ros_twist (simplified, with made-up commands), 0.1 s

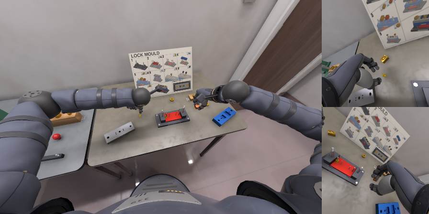R 470 -225 141, 4 1 -100, 99 16 4, 17, tips 15 31 125, 24 63 126, 6 63 125, -10 40 66, -21 40 59. L 518 96 76, 0 0 -100, -82 -57 0, 24, tips 15 -27 125, 24 -66 126, 6 -66 125, -10 -40 66, -22 -39 59. Camera 126 -6 565, 63 -5 -77, -7 -100 0

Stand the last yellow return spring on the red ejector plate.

right_twist: {linear: {x: -0.013, y: -0.225, z: 0.008}, angular: {x: 0.01, y: 0.03, z: 0.58}}
right_gripper: {position: 0.017}
right_thumb: {thumb_x: 0.000, thumb_y: 0.000, thumb_z: 0.000}
right_index: {index_x: 0.000, index_y: 0.000, index_z: 0.000}
right_middle: {middle_x: 0.000, middle_y: 0.000, middle_z: 0.000}
right_ring: {ring_x: 0.000, ring_y: 0.000, ring_z: 0.000}
right_little: {little_x: 0.000, little_y: 0.000, little_z: 0.000}
left_twist: {linear: {x: -0.003, y: -0.002, z: -0.006}, angular: {x: 0.00, y: 0.00, z: 0.00}}
left_gripper: {position: 0.024}
left_thumb: {thumb_x: 0.000, thumb_y: 0.000, thumb_z: 0.000}
left_index: {index_x: 0.000, index_y: 0.000, index_z: 0.000}
left_middle: {middle_x: 0.000, middle_y: 0.000, middle_z: 0.000}
left_ring: {ring_x: 0.000, ring_y: 0.000, ring_z: 0.000}
left_little: {little_x: 0.000, little_y: 0.000, little_z: 0.000}
